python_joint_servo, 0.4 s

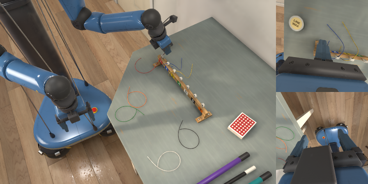R joints -36 31 68 0 -99 36, 515 99 887, 0 0 -100, 0 -100 0, 94. L joints 46 5 103 -15 -94 -134, 339 564 880, -3 34 -94, 100 7 0, 0. Torso joints 725. Camera 1013 194 1676, -55 17 -82, 40 91 -8
right.servo_j([-0.627, 0.538, 1.193, 0.000, -1.731, 0.627])
right.gripper.move(0.094)
left.servo_j([0.802, 0.080, 1.795, -0.259, -1.635, -2.347])
left.gripper.move(0.000)
torso.move(0.725)

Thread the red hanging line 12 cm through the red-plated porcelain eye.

right.servo_j([-0.627, 0.537, 1.195, 0.000, -1.732, 0.627])
left.servo_j([0.917, 0.216, 1.536, -0.230, -1.488, -2.428])
